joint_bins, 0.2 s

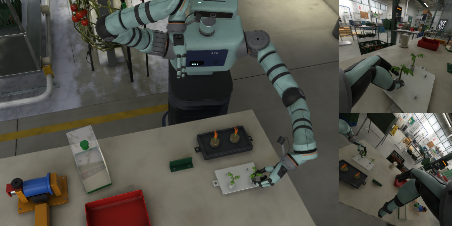R joints 148 72 -73 103 -121 126 -160, 444 -145 345, 0 0 -100, 100 0 0, 81, tips 13 -10 103, 18 89 104, 3 90 105. L joints 81 39 -33 48 124 -74 28, 720 117 38, -25 -73 -64, -95 32 0, 8, tips 13 -25 104, 13 -54 105, 5 -36 62. Torso joints 140. Camera 1305 -227 1110, -65 3 -76, 5 100 0

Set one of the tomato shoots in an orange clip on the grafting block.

128 128 128 128 128 128 128 255 128 128 128 128 128 128 128 128 128 128 128 128 129 128 129 129 26 128 128 128 128 128 128 128 128 128 128
